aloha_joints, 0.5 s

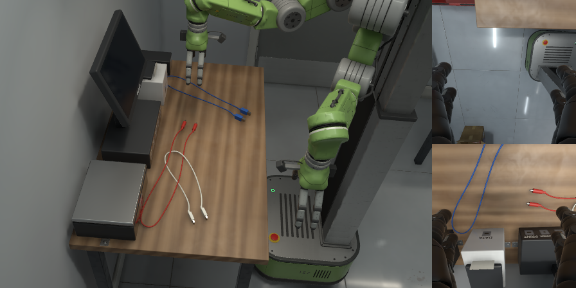R joints -20 2 55 56 59 -147 -11, 512 -38 190, 0 0 -100, 0 100 0, 126, tips 18 -74 147, 18 74 147, -18 74 147, -18 -74 147. L joints 68 -52 87 76 56 -143 78, 189 466 188, 0 0 -100, 0 -100 0, 126, tips 18 74 147, 18 -74 147, -18 -74 147, -18 74 147. Torso joints 802. Base. Camera 419 1145 1086, 0 -69 -73, -100 -7 6
[1.179, -0.915, 1.512, 1.328, 0.978, -2.491, 1.370, 1.00, 0.018, 0.074, 0.147, 0.018, -0.074, 0.147, -0.018, -0.074, 0.147, -0.018, 0.074, 0.147, -0.352, 0.033, 0.957, 0.969, 1.034, -2.564, -0.184, 1.00, 0.018, -0.074, 0.147, 0.018, 0.074, 0.147, -0.018, 0.074, 0.147, -0.018, -0.074, 0.147, 0.802, 0.000, 0.000, 0.000]

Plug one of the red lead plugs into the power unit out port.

[1.177, -0.914, 1.512, 1.327, 0.977, -2.491, 1.371, 1.00, 0.018, 0.074, 0.147, 0.018, -0.074, 0.147, -0.018, -0.074, 0.147, -0.018, 0.074, 0.147, -0.351, 0.035, 0.955, 0.969, 1.034, -2.564, -0.185, 1.00, 0.018, -0.074, 0.147, 0.018, 0.074, 0.147, -0.018, 0.074, 0.147, -0.018, -0.074, 0.147, 0.802, 0.000, 0.000, 0.000]
